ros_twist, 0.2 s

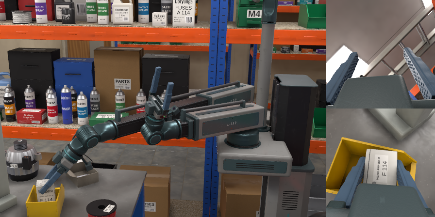R 764 523 149, 64 24 -73, 36 -93 0, 49. L 344 480 543, -22 31 93, -53 76 -38, 80. Camera 204 1689 817, 11 -95 -30, -99 -12 1

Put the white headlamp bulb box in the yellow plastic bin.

right_twist: {linear: {x: -0.001, y: 0.004, z: -0.001}, angular: {x: 0.00, y: 0.00, z: 0.00}}
right_gripper: {position: 0.061}
left_twist: {linear: {x: 0.000, y: 0.000, z: 0.000}, angular: {x: 0.00, y: 0.00, z: 0.00}}
left_gripper: {position: 0.080}
